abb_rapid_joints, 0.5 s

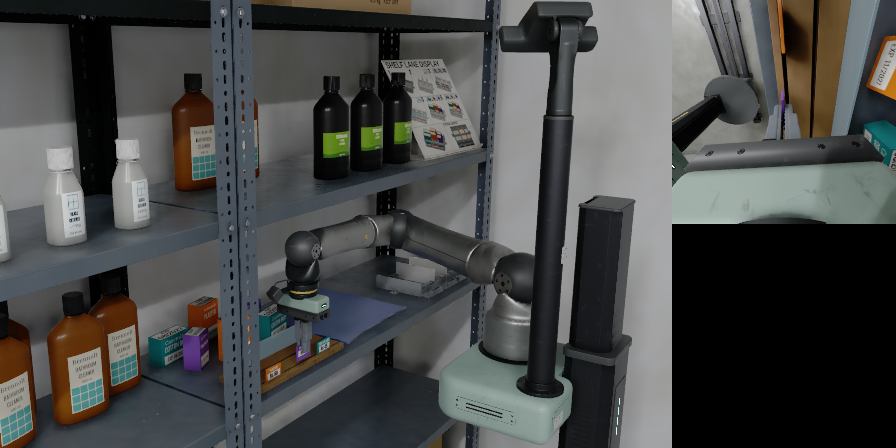R joints 22 85 96 113 97 -93 2, 432 255 911, 0 0 -100, 100 0 0, 3. Torso joints 521. Base. Camera -512 1464 1554, 56 -79 -23, -82 -58 0
MoveAbsJ [21.8,84.9,95.8,113.2,96.9,-93.4,1.8], vmax, fine, tool0;
g_MoveTo 2.9;
Set_torso [520.9];
Set_base [0.0,0.0,0.0];

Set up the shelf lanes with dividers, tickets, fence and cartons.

MoveAbsJ [38.8,86.0,99.8,129.3,99.4,-95.0,1.3], vmax, fine, tool0;
g_MoveTo 0.1;
Set_torso [519.8];
